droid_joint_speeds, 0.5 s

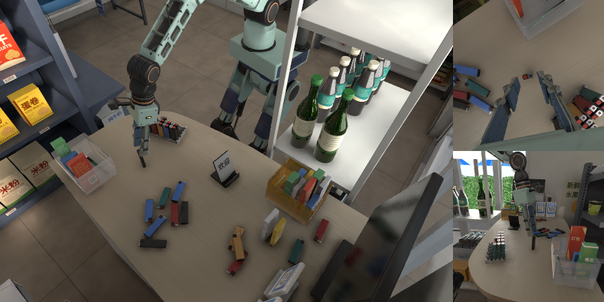R joints -9 48 3 74 -10 45 27, 697 105 102, 26 -4 -97, -17 -99 -1, 40. Torso joints 384. Base. Camera 923 775 866, -43 -47 -77, -74 67 0

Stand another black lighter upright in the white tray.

[-0.02, 0.05, -0.01, -0.01, -0.01, -0.03, 0.01, 0.90, 0.000, 0.000, 0.000, 0.000]
